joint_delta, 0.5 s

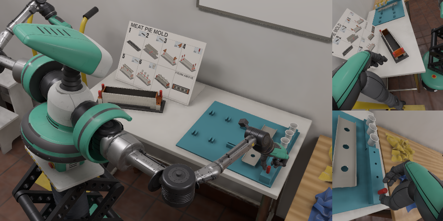R joints 93 87 -83 91 76 -56 23, 537 -530 79, 0 -1 -100, 97 -25 0, 26, tips 15 26 124, 23 68 125, 6 68 125, -10 40 66, -22 39 59. L joints 107 117 -71 105 134 -105 -44, 245 461 229, -19 -15 -97, -62 78 0, 96, tips 15 12 123, 21 -106 124, 4 -106 125, -13 -107 122, -28 -104 102. Torso joints 216. Base. Camera -377 -1020 1105, 50 59 -63, 77 -63 2

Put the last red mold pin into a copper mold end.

R485499492498496522508495t500503500i500497500m500496500r500500500l500500500 B500500500
